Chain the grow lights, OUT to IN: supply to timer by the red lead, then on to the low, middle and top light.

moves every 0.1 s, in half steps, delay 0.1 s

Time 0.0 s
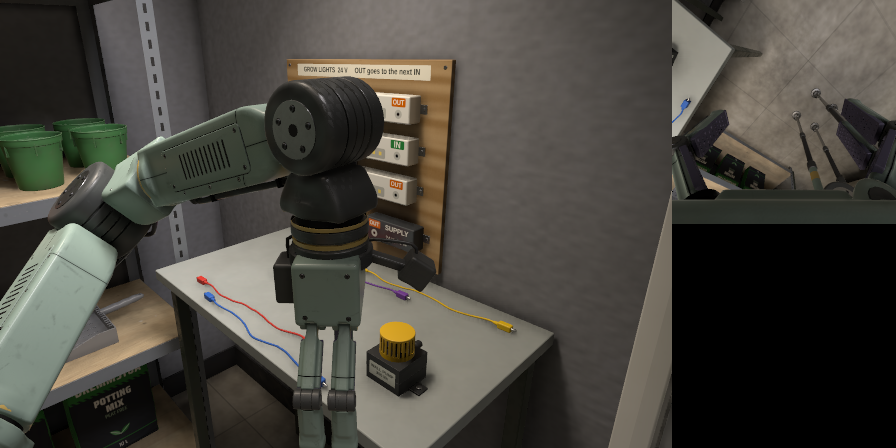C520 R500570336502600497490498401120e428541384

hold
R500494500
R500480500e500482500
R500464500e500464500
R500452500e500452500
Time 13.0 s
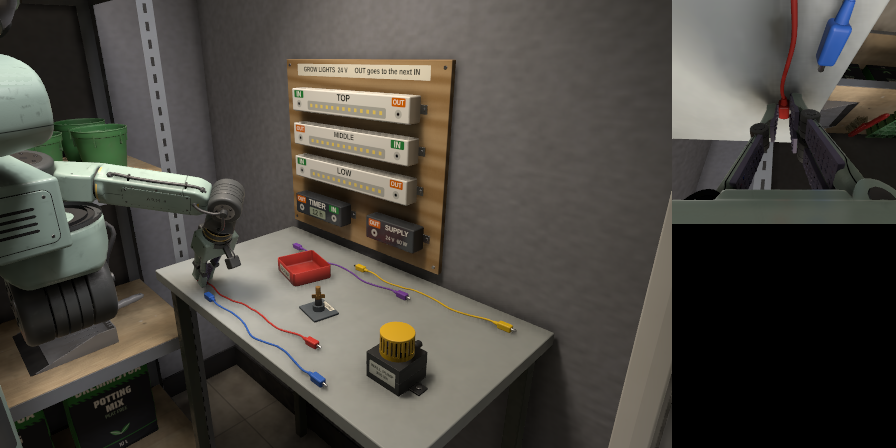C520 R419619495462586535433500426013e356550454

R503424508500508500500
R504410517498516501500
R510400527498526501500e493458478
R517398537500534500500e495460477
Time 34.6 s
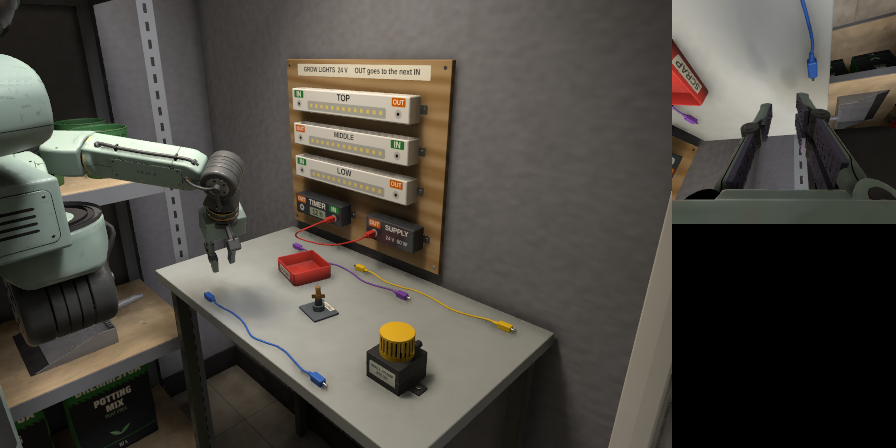C520 R433603481477588543415503448028e357536450

R477534467501470509500
R489540483500484504500
R496528493
hold
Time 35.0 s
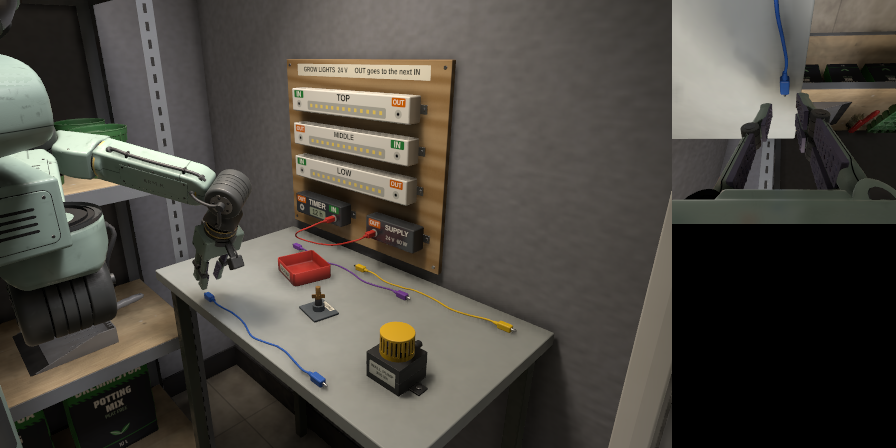C520 R428610475465586538426500433028e362535453

R499500498498500501500
R502500499
hold
R500502500
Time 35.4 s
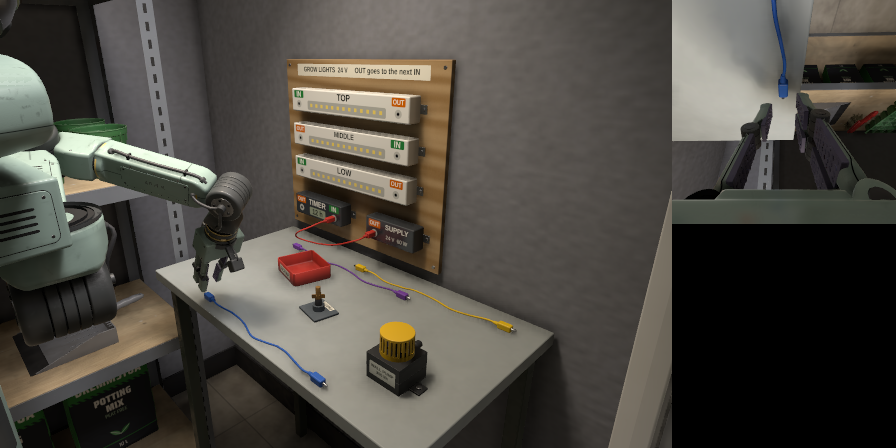C520 R428610474465586538426499433028e362536453

R500514500
R503528501502500499500
R503534501
R501534502
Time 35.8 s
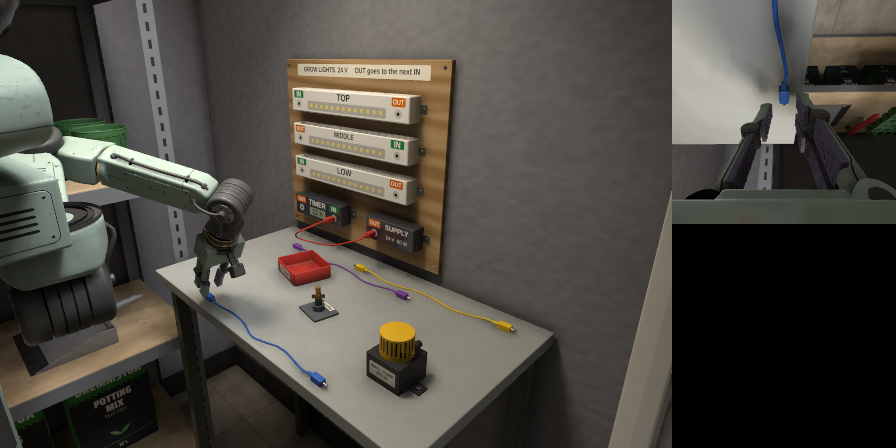C520 R429614475465586538426500433028e363537454

R500526500
R502518499499500498500e502504503
R502508499
R500504500
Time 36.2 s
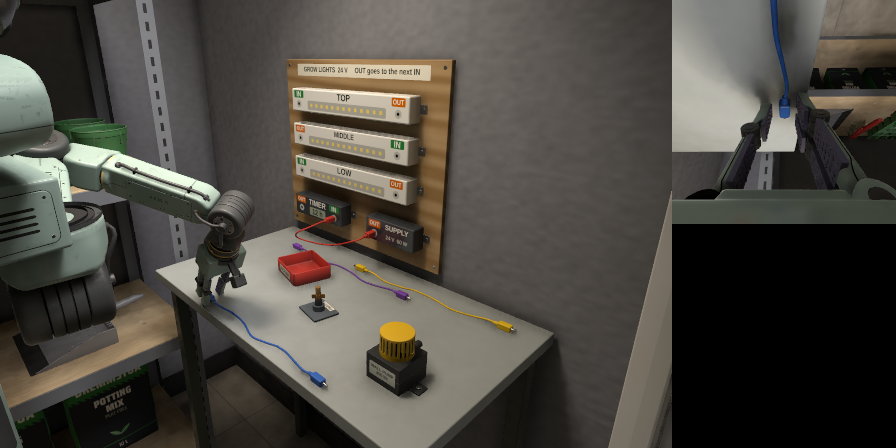C520 R429619475466586538426500433028e364540456

hold
R500500500500500500472
hold
hold
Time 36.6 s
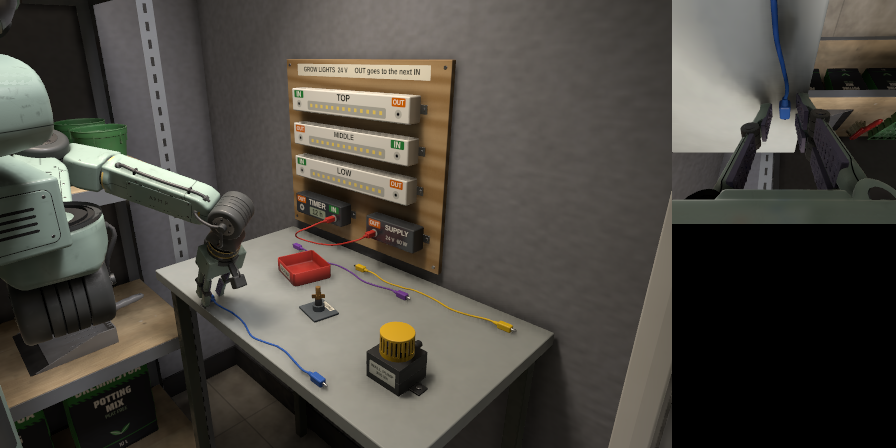C520 R429619475466586538426500433027e364540456

hold
hold
hold
hold
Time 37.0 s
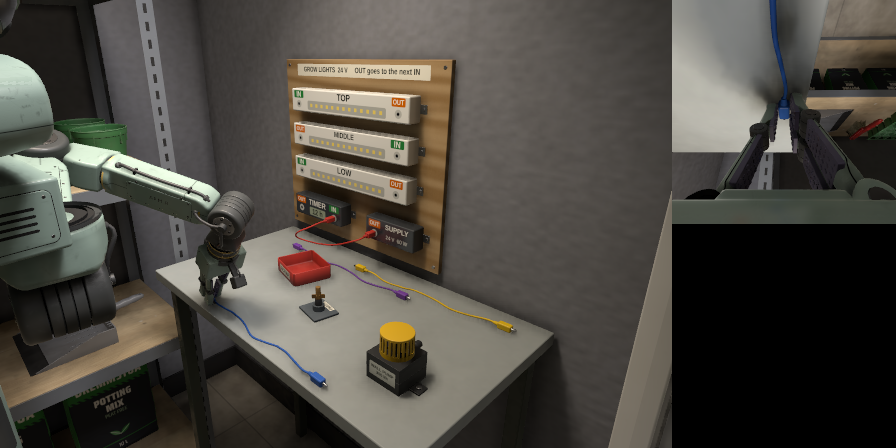C520 R429619475466586538426500433014e364540456

hold
hold
hold
R500478500
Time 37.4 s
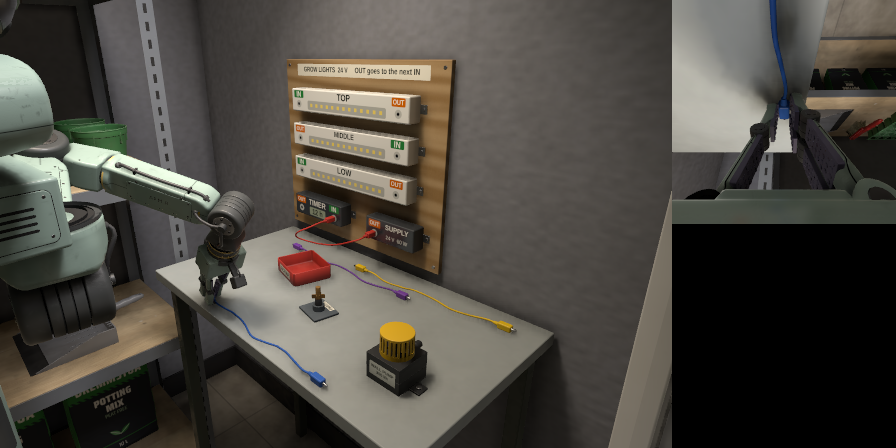C520 R429619475466586538426500433013e364540456

R497454502
R487438518500508500500
R474434538499518498500
R462442560499530498500e431486437
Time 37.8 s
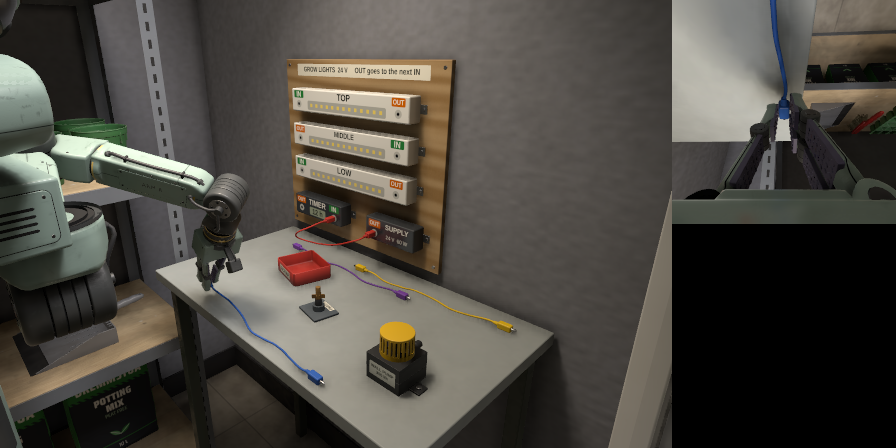C520 R427609477467586539423500436013e361537453

R455452579499540498500e422522441
R456462590497546499500e421554451
R459470595497550499500
R472474597500552500500
